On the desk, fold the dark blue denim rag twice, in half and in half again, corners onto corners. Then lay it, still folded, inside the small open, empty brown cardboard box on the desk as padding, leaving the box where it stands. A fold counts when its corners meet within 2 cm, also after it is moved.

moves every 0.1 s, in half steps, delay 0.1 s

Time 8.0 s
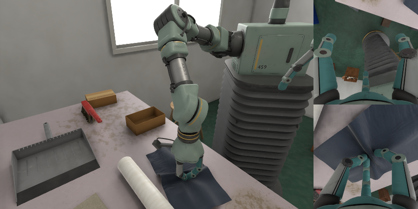C527 R519615348500600498564501577013t500496647i527516646m494505647e511508401 L601543354500600500402500518142t500582647i571459647m429459647e670493363

hold
Ri496497500
hold
Ri496498500
Ri496498500
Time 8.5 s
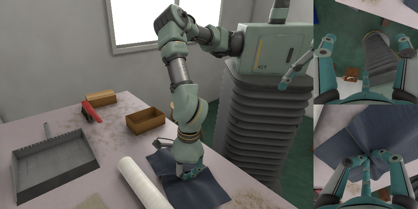C527 R519615348500600498564501577009t500496647i522513646m494505647e511508401 L601543354500600500402500518142t500582647i571459647m429459647e670493363

Ri496498500
Ri496497500
Ri496497500
Ri496497500
Ri496497500
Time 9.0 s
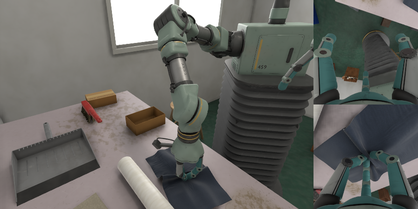C527 R519615348500600498564501577005t500496647i517510647m494505647e511508401 L601543354500600500402500518142t500582647i571459647m429459647e670493363

Ri496498500
Ri496498500
Ri496498500
Ri495497500
Ri497498500
Rt500513493i485491491m515490490
Rt500525483i472484477m529482475
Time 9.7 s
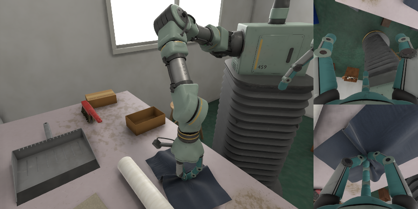C527 R519615349500600499564501577002t500495648i512507647m493505647e511508401 L601543354500600500402500518142t500582647i571459647m429459647e670493363

Rt500532475i463479465m537478462
Rm536478462
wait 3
R502492505
R502480505
R503464504
R503444504
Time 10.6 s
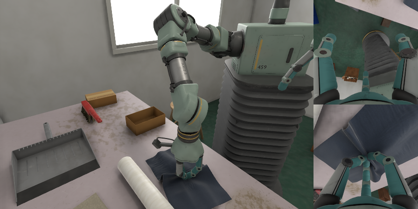C527 R519614349500600499564500577000t500497646i511507646m495505646e511508401 L600544354500600500402500518142t500582647i571459647m429459647e670493363

R504422502e493468523
R504402502e494460526
R506392492e500458522
R509388482503500499500e506464514
R515392465e514476498
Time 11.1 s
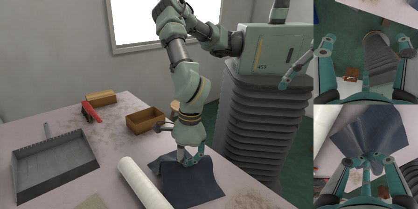C527 R519598348500600499564501577000t500497646i511507646m495505646e510500406 L600543354500600500402500518142t500582647i571459647m429459647e670493363

R520400454e523484485
R521416453e524494478
R520434461e520502478
R512458475
R508476488
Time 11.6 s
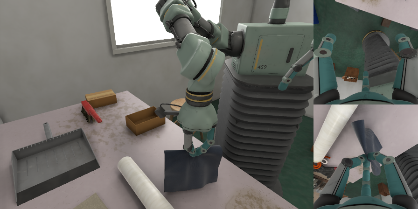C527 R522582340501600500563499577000t500497646i511507646m495505646e513495406 L601544354500600500402500518142t500582647i571459647m429459647e670493363

hold
hold
hold
hold
hold
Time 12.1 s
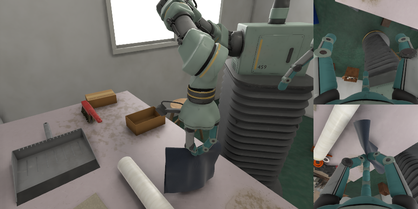C527 R523580339501600500564499577000t500497646i511507646m495505646e513496405 L600543354500600500402500518142t500582647i571459647m429459647e670493363

hold
hold
hold
hold
hold
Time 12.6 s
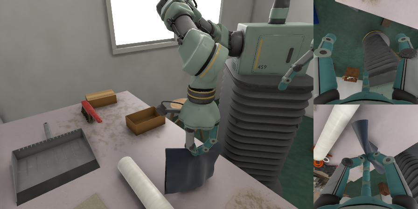C527 R523580339501600500564499577000t500497646i511507646m495505646e513496405 L600543354500600500402500518142t500582647i571459647m429459647e670493363

hold
hold
hold
hold
hold
